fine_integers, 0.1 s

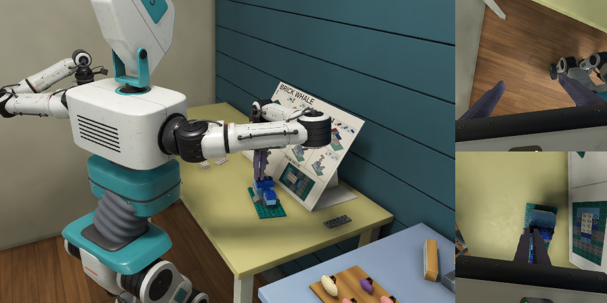R 400 -243 873, -1 0 -100, 70 -71 -1, 8. L 220 439 973, 0 0 -100, 0 -100 0, 128. Base. Camera -633 -813 1569, 74 50 -45, 57 -82 1
40005,-24256,87280,-28994,-11905,136,791,21956,43935,97276,31401,22,1,12800,0,0,0

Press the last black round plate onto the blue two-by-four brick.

39824,-24276,87139,-29224,-11317,131,0,21953,43936,97276,31400,24,0,12800,-2,3,0
